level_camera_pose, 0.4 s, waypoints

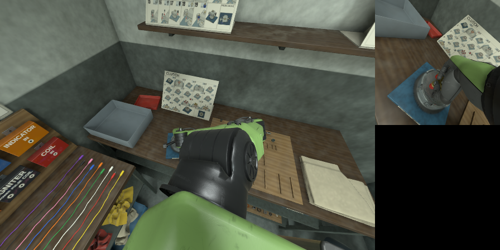R -61 671 397, 0 100 2, -21 -2 98, 5, tips 18 33 106, 19 62 108, 6 43 74, -10 40 66. Base. Head -66 52. Camera 767, 0 79 61, 100 0 0
R485668349500600502479498598005t500500500i500500500m500500500r500500500 B500500500 E500500

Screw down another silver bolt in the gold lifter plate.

R484668349499600501439498579006
